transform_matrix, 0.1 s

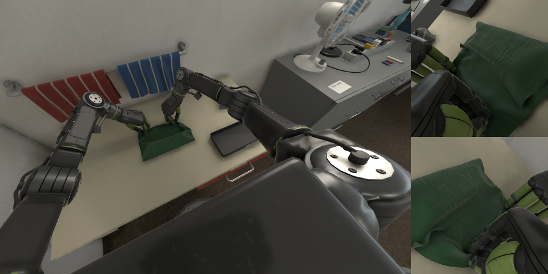R 557 -84 800, 1 3 -100, -29 96 3, 0, tips 16 41 123, 22 53 126, 4 51 124, -13 47 122, -28 49 110. L 557 75 801, 2 -3 -100, 28 96 -3, 0, tips 15 -46 121, 21 -53 125, 4 -50 124, -13 -47 122, -28 -49 109. Base. Head -26 57. Camera 88 -31 1347, 48 -23 -84, -44 -90 0
right matrix: -0.956 -0.292 0.008 0.557 -0.292 0.956 0.033 -0.084 -0.017 0.029 -0.999 0.800; gripper: 0.000; thumb: 0.016 0.041 0.123; index: 0.022 0.053 0.126; middle: 0.004 0.051 0.124; ring: -0.013 0.047 0.122; little: -0.028 0.049 0.110
left matrix: -0.959 0.283 0.016 0.557 0.283 0.959 -0.034 0.075 -0.025 -0.028 -0.999 0.801; gripper: 0.000; thumb: 0.015 -0.046 0.121; index: 0.021 -0.053 0.125; middle: 0.004 -0.050 0.124; ring: -0.013 -0.047 0.122; little: -0.028 -0.049 0.109
base: 0.000 0.000 0.000
head: -0.450 1.001

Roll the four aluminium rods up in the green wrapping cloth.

right matrix: -0.963 -0.266 0.034 0.555 -0.265 0.963 0.041 -0.084 -0.043 0.031 -0.999 0.810; thumb: 0.017 0.060 0.116; index: 0.020 0.040 0.121; middle: 0.004 0.048 0.123; little: -0.028 0.050 0.110
left matrix: -0.965 0.259 0.040 0.554 0.258 0.965 -0.045 0.076 -0.050 -0.033 -0.998 0.811; thumb: 0.017 -0.058 0.116; index: 0.020 -0.042 0.121; middle: 0.004 -0.047 0.122
